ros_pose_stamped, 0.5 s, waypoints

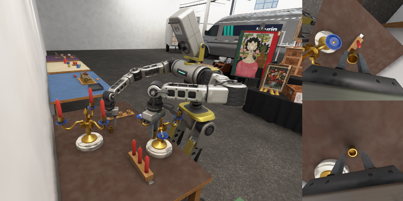R 566 -117 829, 0 0 -100, -97 25 0, 48. L 438 308 1000, 0 -2 -100, 85 52 -1, 28. Base. Camera 703 873 1418, -37 -85 -38, -92 39 4
right_pose: {position: {x: 0.5658, y: -0.1171, z: 0.8290}, orientation: {x: 0.612, y: -0.791, z: -0.001, w: 0.001}}
right_gripper: {position: 0.0480}
left_pose: {position: {x: 0.4381, y: 0.3076, z: 0.9999}, orientation: {x: 0.488, y: 0.873, z: -0.009, w: 0.003}}
left_gripper: {position: 0.0284}
base: {forward: 0.0000, left: 0.0000, turn_left: 0.000}

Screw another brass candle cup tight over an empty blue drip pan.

right_pose: {position: {x: 0.5657, y: -0.1170, z: 0.8292}, orientation: {x: 0.612, y: -0.791, z: -0.001, w: 0.001}}
left_pose: {position: {x: 0.3811, y: 0.2788, z: 1.0264}, orientation: {x: 0.361, y: 0.933, z: -0.014, w: 0.000}}
left_gripper: {position: 0.0204}
